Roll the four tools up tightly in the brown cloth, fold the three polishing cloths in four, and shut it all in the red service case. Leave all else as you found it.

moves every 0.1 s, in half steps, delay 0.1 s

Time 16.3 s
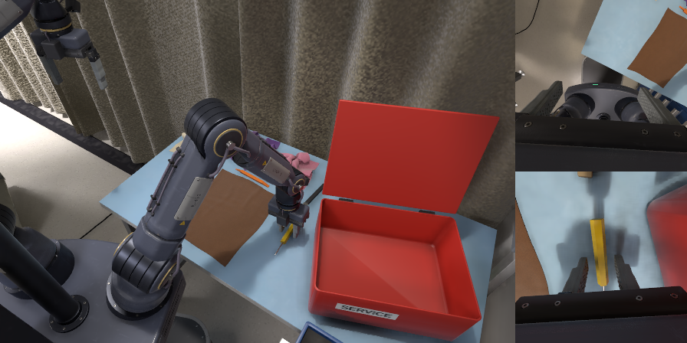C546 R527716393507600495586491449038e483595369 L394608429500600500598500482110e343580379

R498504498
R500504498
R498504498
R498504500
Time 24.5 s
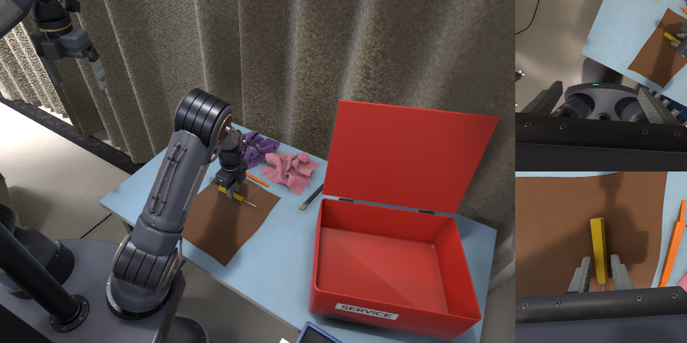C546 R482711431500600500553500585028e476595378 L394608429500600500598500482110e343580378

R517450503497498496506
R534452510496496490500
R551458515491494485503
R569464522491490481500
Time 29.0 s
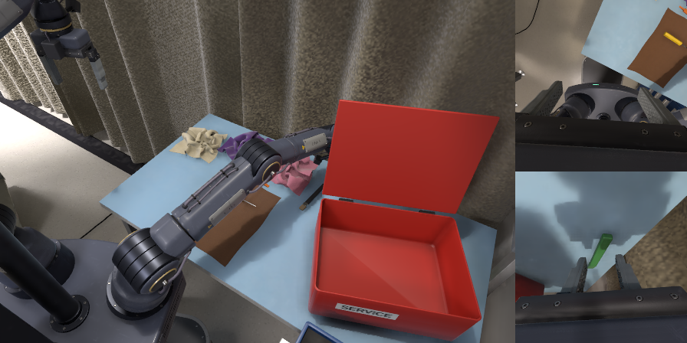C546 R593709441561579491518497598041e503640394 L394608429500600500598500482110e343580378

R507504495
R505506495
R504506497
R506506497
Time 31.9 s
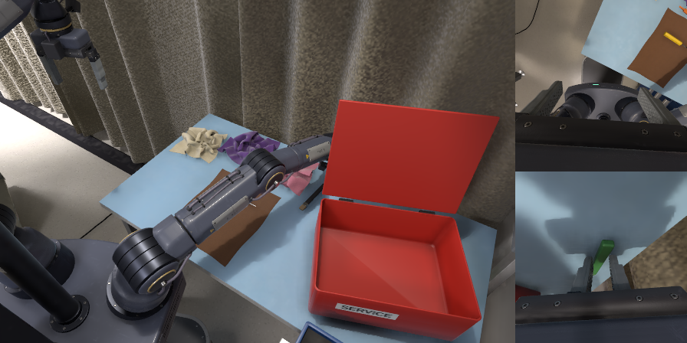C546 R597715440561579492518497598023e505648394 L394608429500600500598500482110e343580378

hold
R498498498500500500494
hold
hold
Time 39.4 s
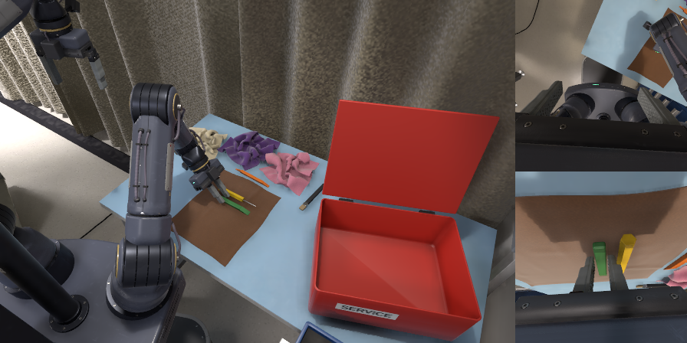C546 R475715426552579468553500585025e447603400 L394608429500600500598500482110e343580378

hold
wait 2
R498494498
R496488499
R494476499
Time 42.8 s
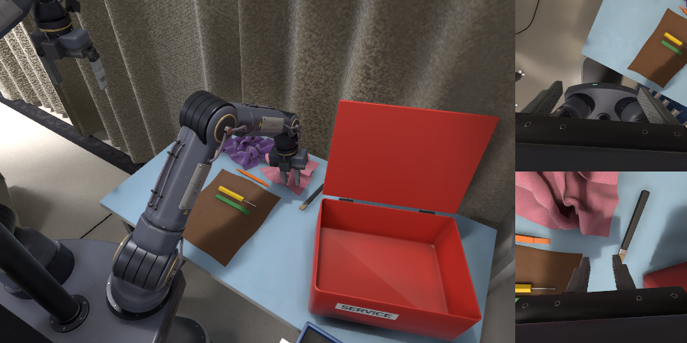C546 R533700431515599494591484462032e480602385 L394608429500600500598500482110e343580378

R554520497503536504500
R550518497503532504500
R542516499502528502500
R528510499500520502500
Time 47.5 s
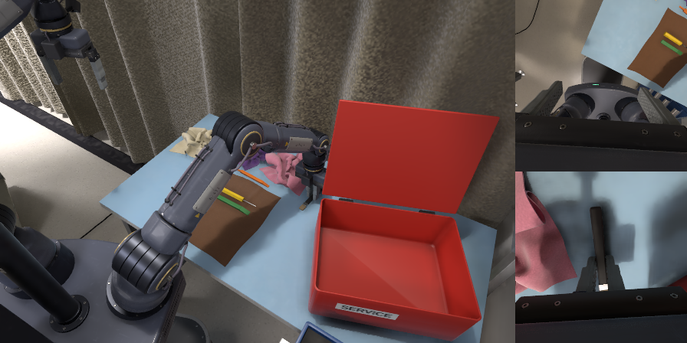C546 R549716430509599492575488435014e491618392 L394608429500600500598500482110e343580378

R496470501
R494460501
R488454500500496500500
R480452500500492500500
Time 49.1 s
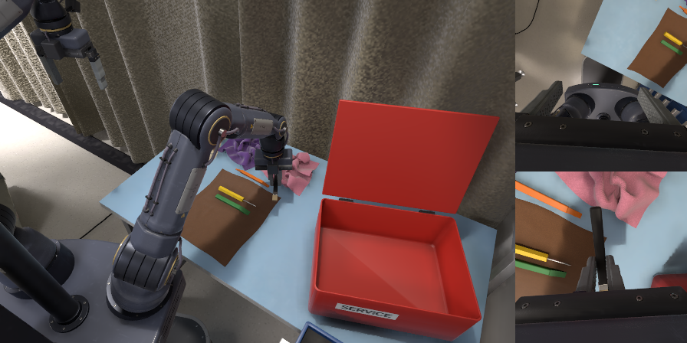C546 R514697427510600499600490499014e475592373 L394608429500600500598500482110e343580379

R452506494499464504500
R454506494499462504500
R454506492499462504500
R454508492499462504500
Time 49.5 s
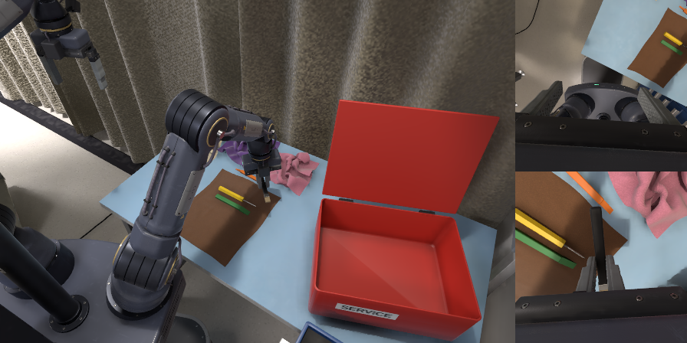C546 R506698426507600500597493522014e475591371 L394608429500600500598500482110e343580379

R454506494498464502500
R454508494498462502500
R454506492499462504500
R456506491499464504500
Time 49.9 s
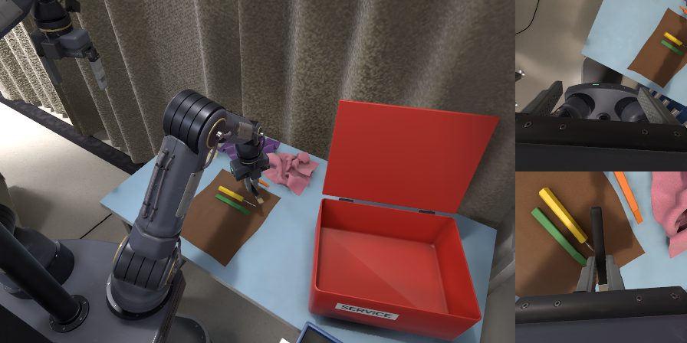C546 R497700425505600501588495548014e474590369 L394608429500600500598500482110e343580379

R456506491499464504500
R454508494498462502500
R456508493498462502500
R454508492498464502500
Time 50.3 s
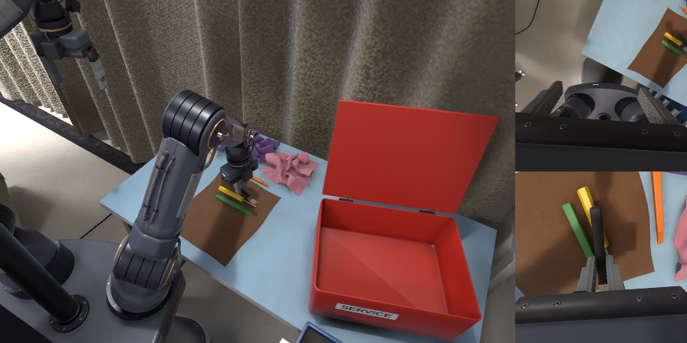C546 R487702424502600501570498572014e474589368 L394608429500600500598500482110e343580379

R460512493499468504500
R469518495499476504500
R479524496498482502500
R487524496500490500500
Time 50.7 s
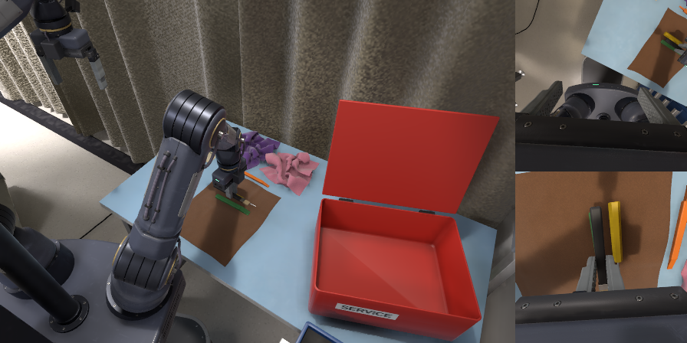C546 R481706423500600500555500583014e474590369 L394608429500600500598500482110e343580379

R493518497
R498512498
R500506498
hold
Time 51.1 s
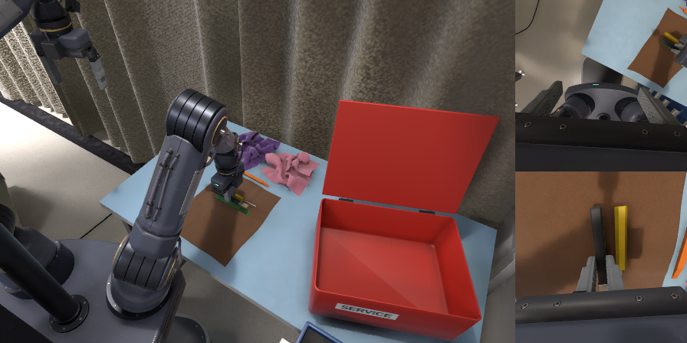C546 R480709423500600500554500584014e475591371 L394608429500600500598500482110e343580379

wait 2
R498502498
R498508498
R498512498500498500500
R500512498
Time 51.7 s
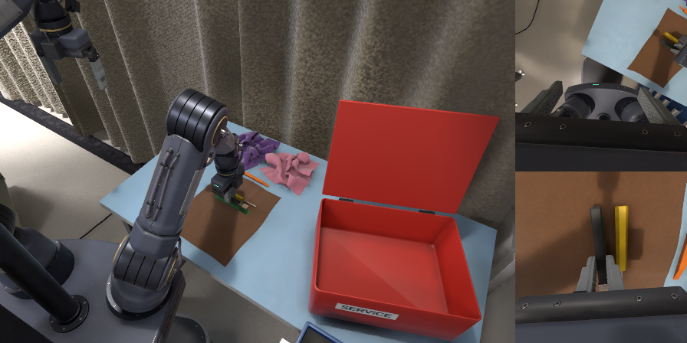C546 R480711423500600500554500584014e475592373 L394608429500600500598500482110e343580379

hold
hold
hold
R498500498
R498502498
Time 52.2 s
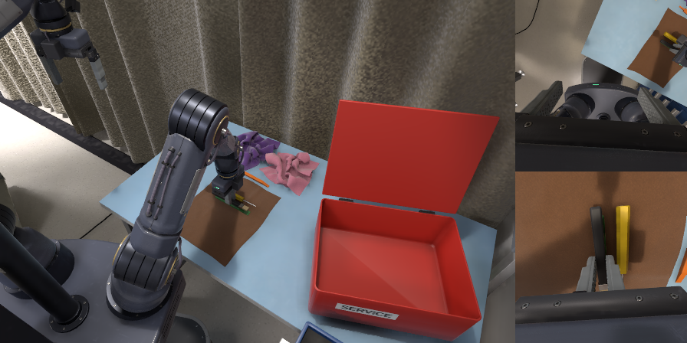C546 R480712423500600500553500585014e475592373 L394608429500600500598500482110e343580378

R498504498
hold
R498504498
R498504498
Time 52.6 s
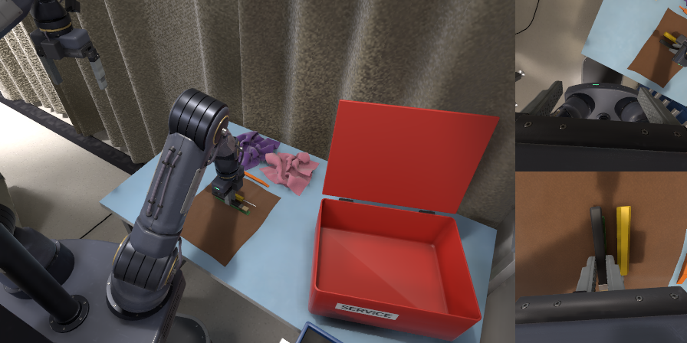C546 R480713423500600500553500585014e475593374 L394608429500600500598500482110e343580379

R500504498
R498498498
R500498498
hold
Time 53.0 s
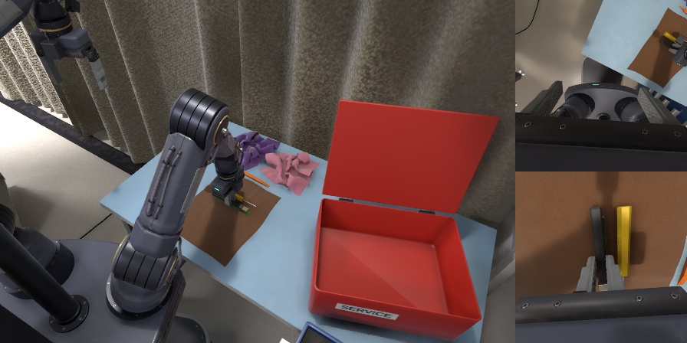C546 R480713423500600500553500585013e475593374 L394608429500600500598500482110e343580379

hold
hold
hold
R498500498500500500510
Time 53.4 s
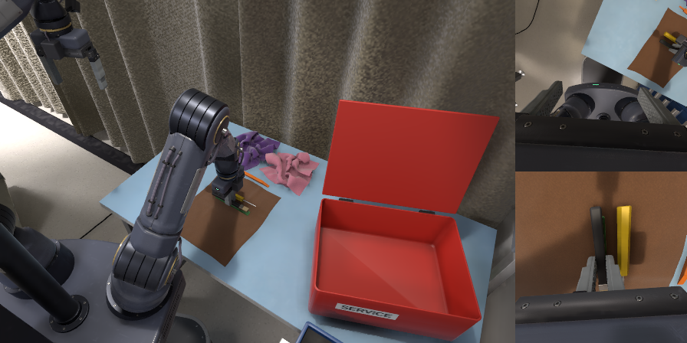C546 R480713423500600500553500585013e475593374 L394608429500600500598500482110e343580379

R498498498502500500509
hold
R500498498
hold
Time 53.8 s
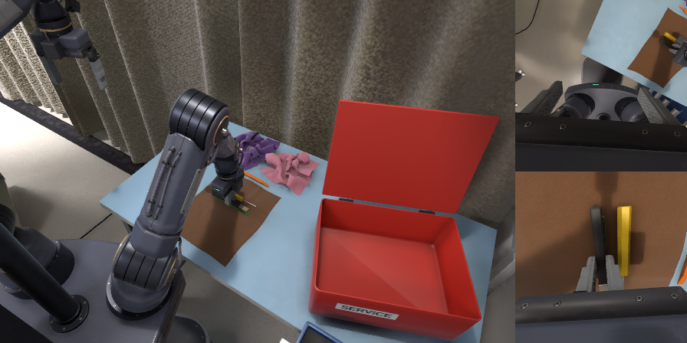C546 R480713423500600501553499585017e475593374 L394608429500600500598500482110e343580379

hold
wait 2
R498492498
R498484498498502500519
R500478502
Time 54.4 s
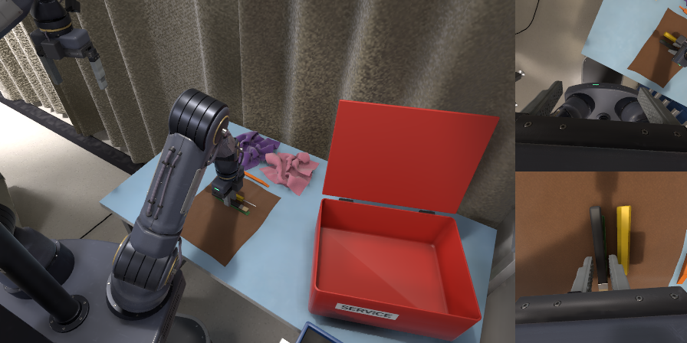C546 R480713422500600500553500585022e475593374 L394608429500600500598500482110e343580379

R501478506500500500540
R502484512
R501492516500500500519
R501502516
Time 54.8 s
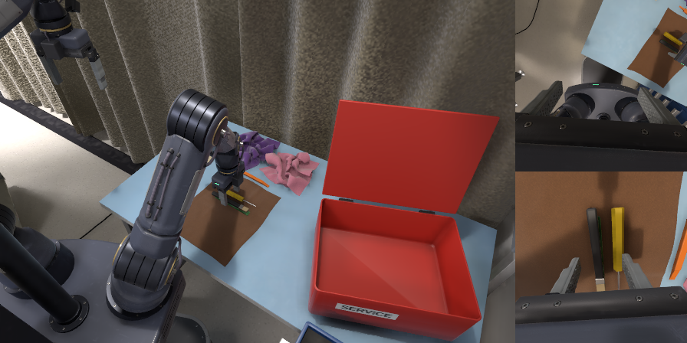C546 R480709425500600500554500584064e475592373 L394608429500600500598500482110e343580379

R502510512
R501520508
R500528502
R498528498
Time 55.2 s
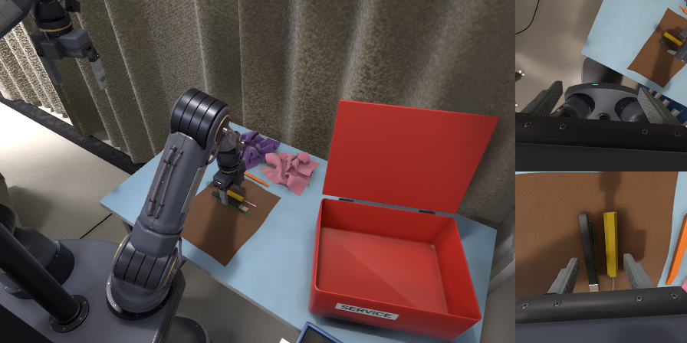C546 R481713427500600500554500584064e476594377 L394608429500600500598500482110e343580378

R499520496
hold
R500502498
hold
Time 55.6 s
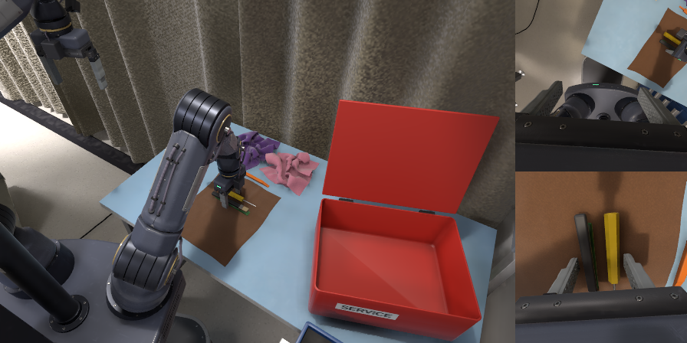C546 R481716427500600500554500584064e476595378 L394608429500600500598500482110e343580378

hold
R498498498500500500497
R498498498500500500496
hold
R500498498500500500497
hold
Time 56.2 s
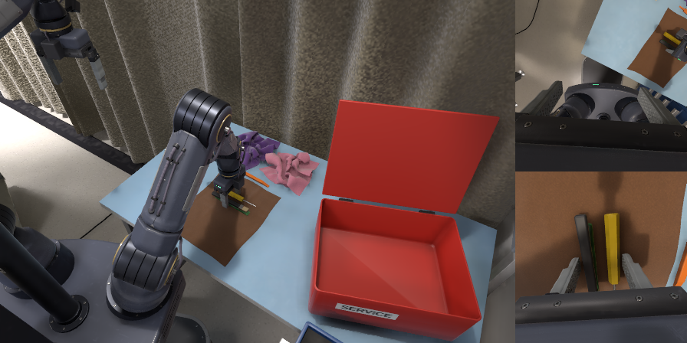C546 R481716427500600500554500584057e476595379 L394608429500600500598500482110e343580378

R500498500500500500497
hold
R498498498500500500497
hold
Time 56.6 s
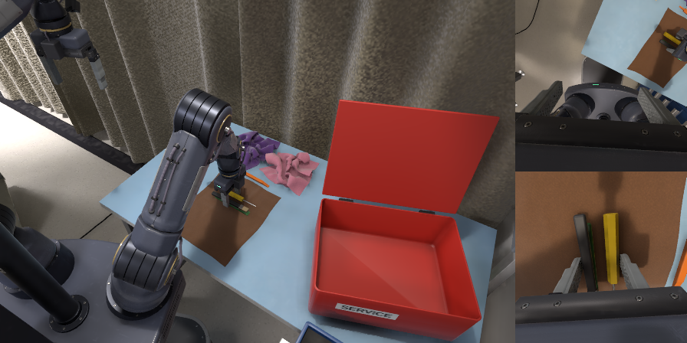C546 R481716427500600500554501584051e476595379 L394608429500600500598500482110e343580378

R498498498500500500497
hold
R500500498500500500497
hold
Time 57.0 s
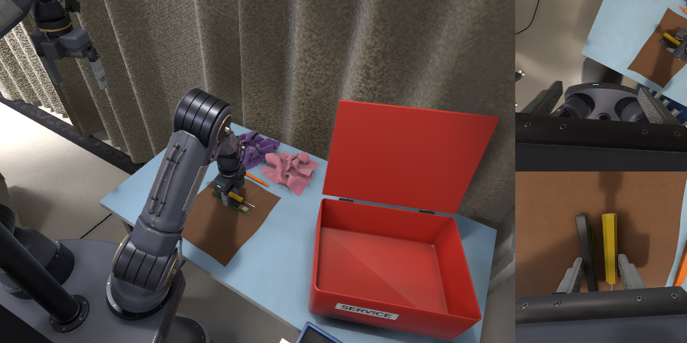C546 R481716427499600499554501584045e476595379 L394608429500600500598500482110e343580378

R500498498500500498497
R498498498
R498498498500500500497
hold
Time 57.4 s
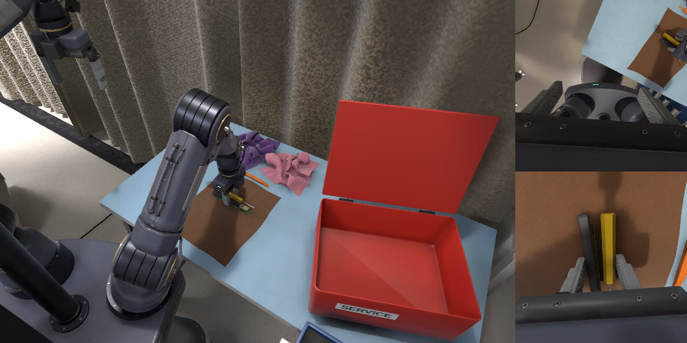C546 R481716427500600499554501584039e476595379 L394608429500600500598500482110e343580378

hold
hold
R498498498502500500497
hold
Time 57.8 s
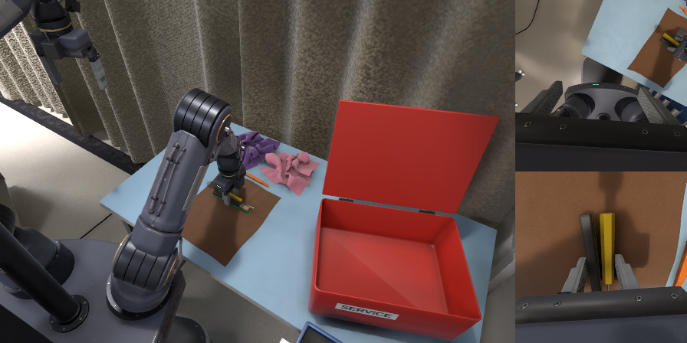C546 R481716427500600500554500584036e476595379 L394608429500600500598500482110e343580378

R500498498500500500497
hold
hold
hold
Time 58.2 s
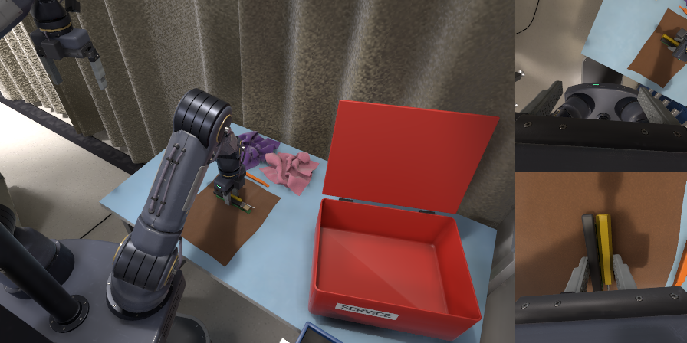C546 R481716427500600500554501584034e476595378 L394608429500600500598500482110e343580378

R498498498500500500508
hold
hold
hold
hold
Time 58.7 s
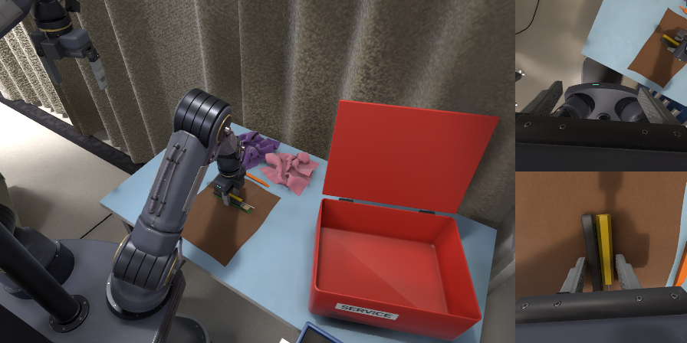C546 R481716427499600499554501584042e476595378 L394608429500600500598500482110e343580378

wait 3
R500494498
R500488498
R498478500
R498470500502500498497
R503464506
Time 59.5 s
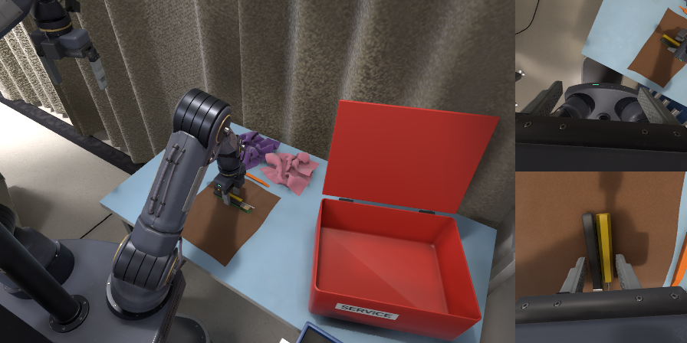C546 R481713427500600500554501584042e475594376 L394608429500600500598500482110e343580378

R508464513
R517472527
R523480541500502500497
R532486555500504500500
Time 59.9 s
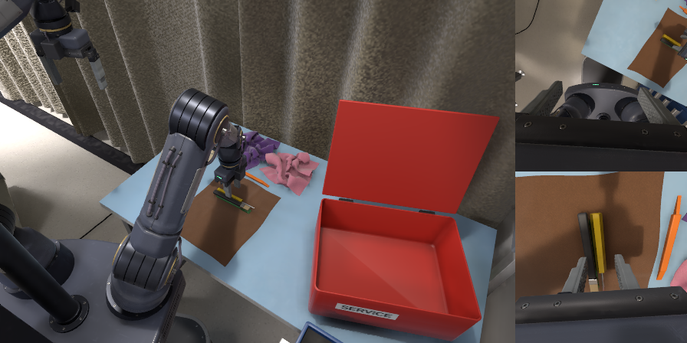C546 R483707431500600500554500584036e476594376 L394608429500600500598500482110e343580379

R537490563500504500497
R540496564500504500500
R540500564500504500497
R534506555
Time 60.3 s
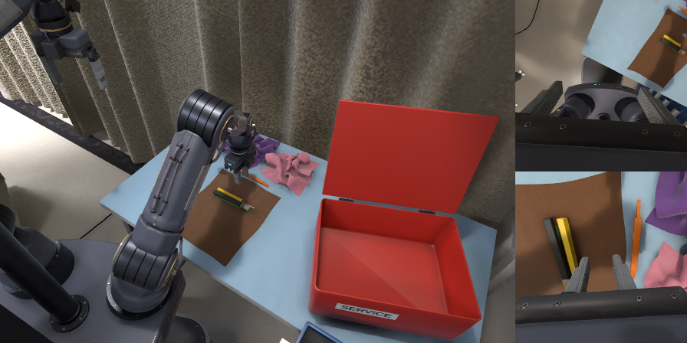C546 R491705444500600500556500583030e478600384 L394608429500600500598500482110e343580378

R526512544502502500497
R517518527
R511522516502502500497
R504518510
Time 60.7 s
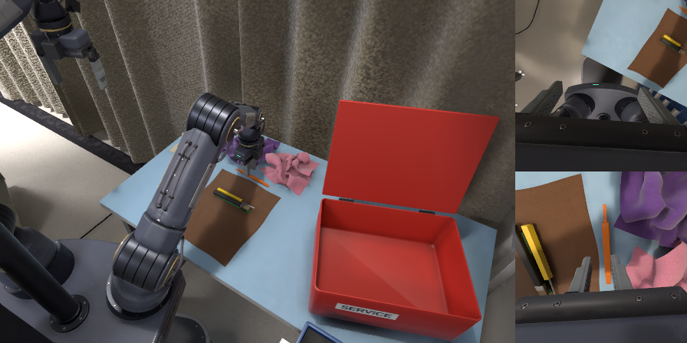C546 R496708452500600500558500582024e480606390 L394608429500600500598500482110e343580378

R501512504
hold
R500500498
hold
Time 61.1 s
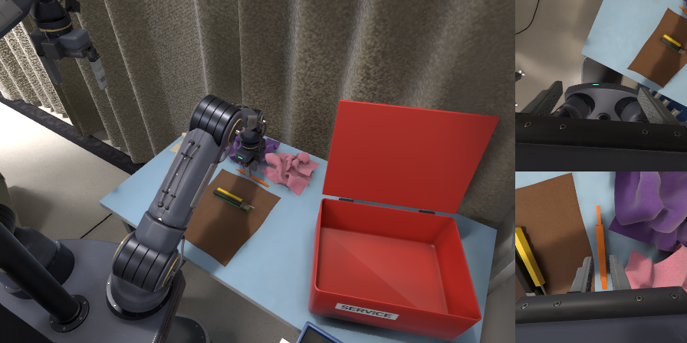C546 R497711453500600500558500582024e480607391 L394608429500600500598500482110e343580378

hold
R498502498
R498508498
R500516498
R500520498498502500500
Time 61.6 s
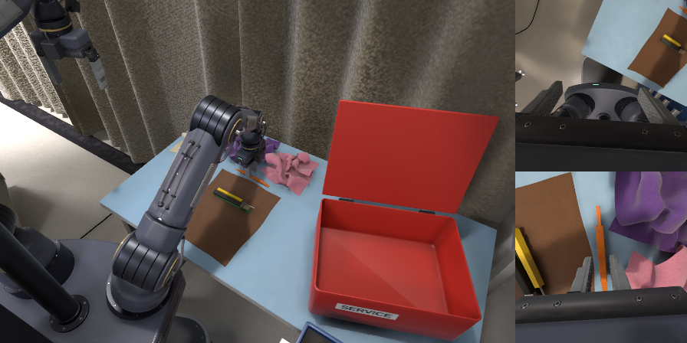C546 R497713454500600501558500582024e480608392 L394608429500600500598500482110e343580378

R500516498
R498512498
R498508500
R498506498
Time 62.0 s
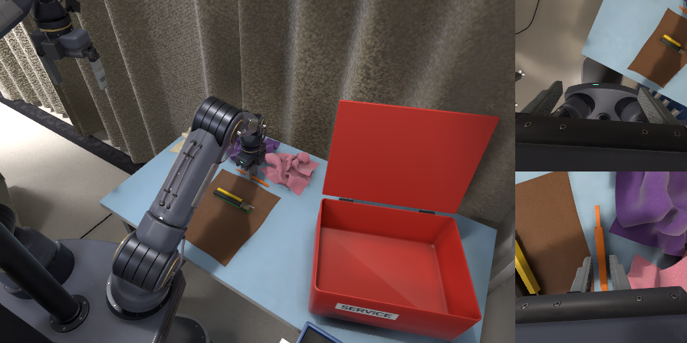C546 R497716453500600499559501581024e481609393 L394608429500600500598500482110e343580378

hold
R500498498
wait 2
R498498498500500498497
R498498498500500498497
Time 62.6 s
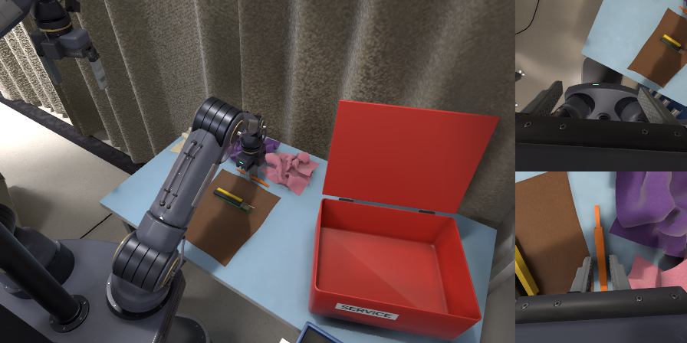C546 R497716453500600500559500581024e481610393 L394608429500600500598500482110e343580378

hold
R500498498500500500497
hold
R498498498502500500497
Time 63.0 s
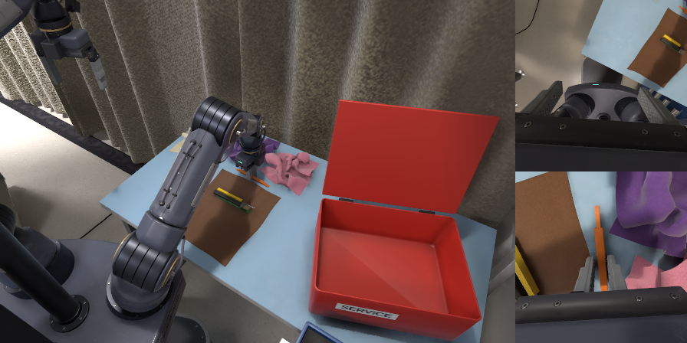C546 R497716453501600499559500581018e481610394 L394608429500600500598500482110e343580378

hold
R498498498500500500497
hold
R500498498500500500497
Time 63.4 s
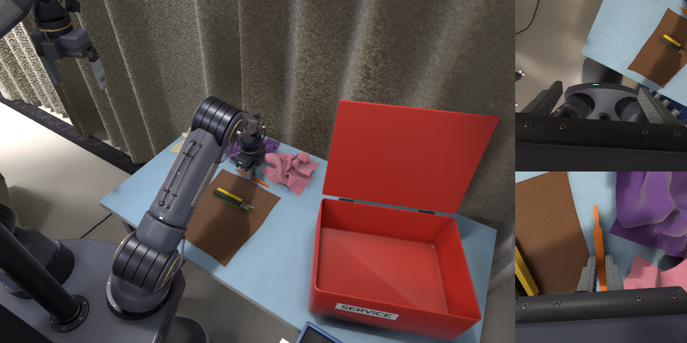C546 R497716453501600500559500581012e480609393 L394608429500600500598500482110e343580378

hold
hold
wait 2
R498494498
R498486498
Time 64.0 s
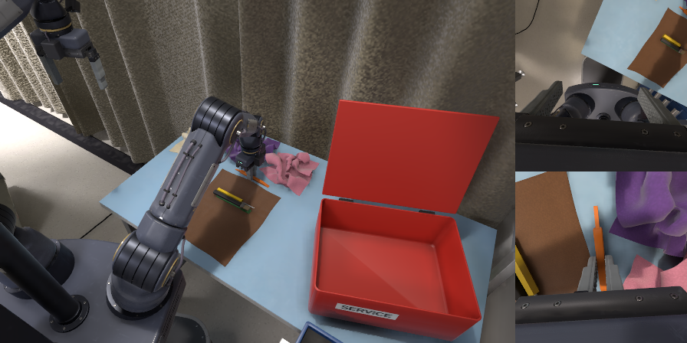C546 R497716453501600500559500581011e481609393 L394608429500600500598500482110e343580378

R496476499
R495468497
R492464489500500502500
R489462482
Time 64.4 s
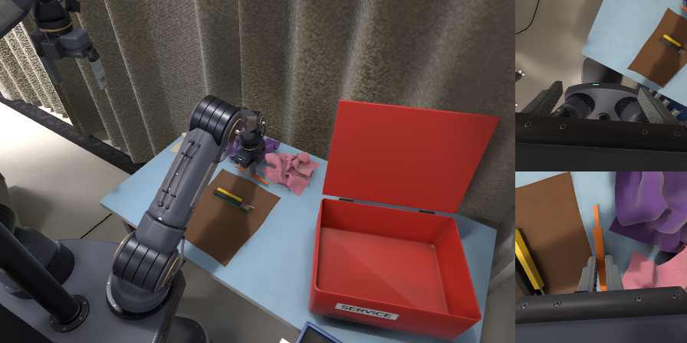C546 R496711453500600500559500581011e480606391 L394608429500600500598500482110e343580378

R482468469500498500500
R474476456
R465486441500496500500
R462492432500494500500
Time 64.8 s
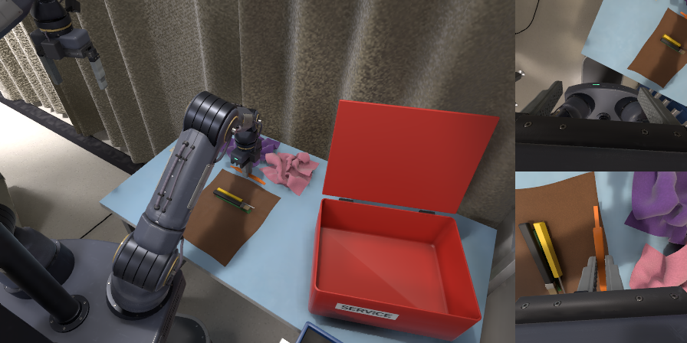C546 R492706445500600500557500582011e478599383 L394608429500600500598500482110e343580378

R461496428500494500500
R462500432500496500500
R468506445498496500500
R476510455498496500500
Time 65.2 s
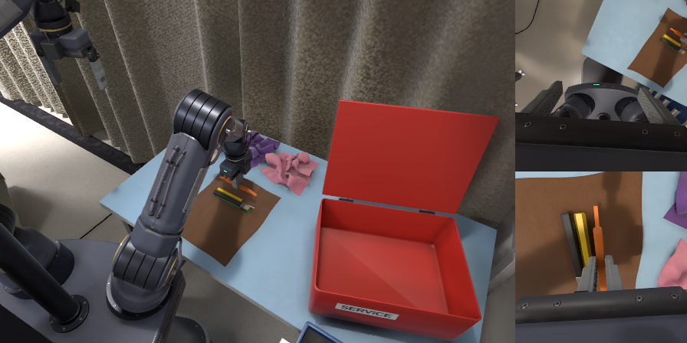C546 R485706432500600500555500584011e477594376 L394608429500600500598500482110e343580378

R485512474
R491514485
R495512495
R497508496
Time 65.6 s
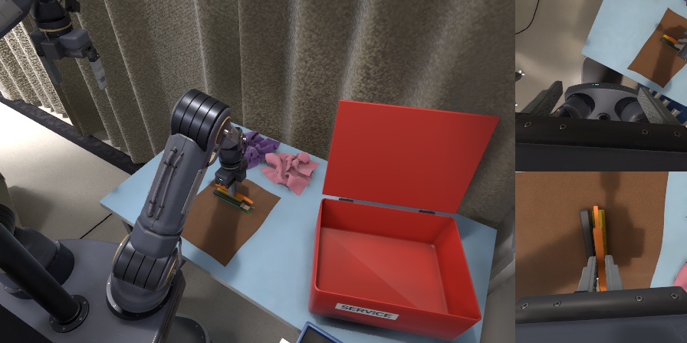C546 R482709428500600500553500585011e476593374 L394608429500600500598500482110e343580379

hold
R500500498
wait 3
R498500498
R500502498
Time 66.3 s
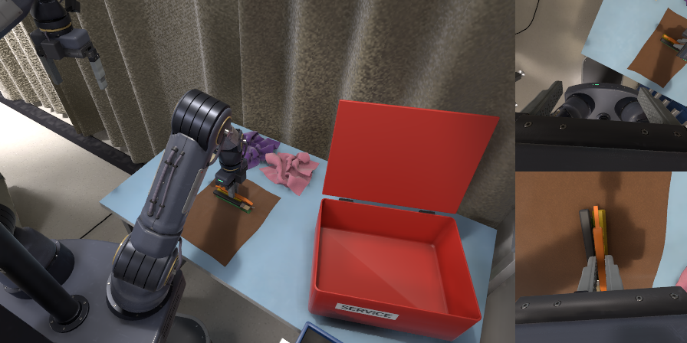C546 R482710428500600500554500584011e476593375 L394608429500600500598500482110e343580378

R500504498
R500506498502500500500
R498504498
R498504498
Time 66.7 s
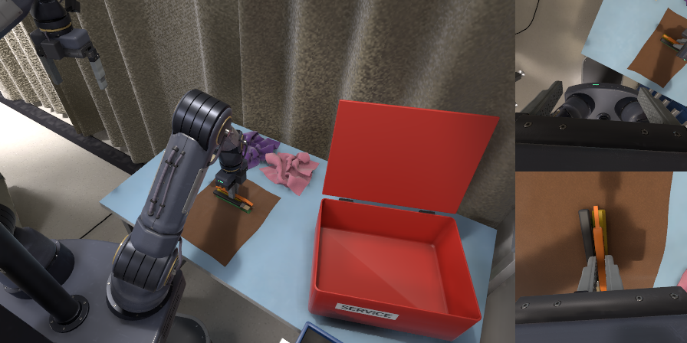C546 R482711427500600500553500585011e476594375 L394608429500600500598500482110e343580378

R500504498
R500504498
hold
hold
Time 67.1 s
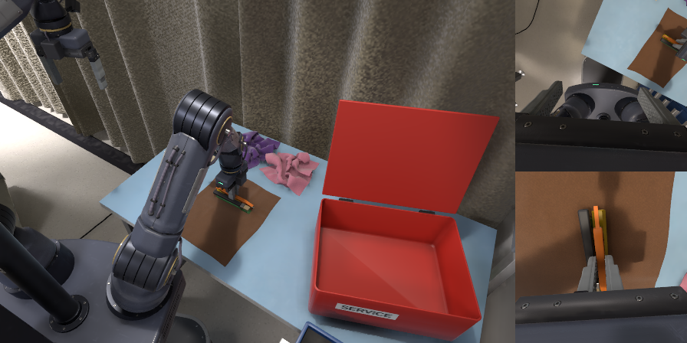C546 R483712427500600500553500584011e477594376 L394608429500600500598500482110e343580378

hold
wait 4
R498498498
R498496498
hold
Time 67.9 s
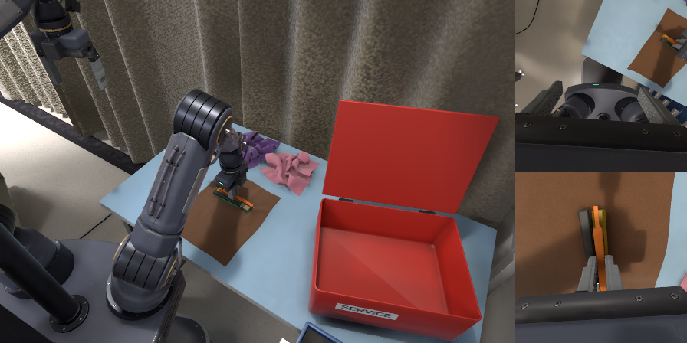C546 R482712427500600500553500584011e477594376 L394608429500600500598500482110e343580379

hold
hold
hold
R500498498500500500509
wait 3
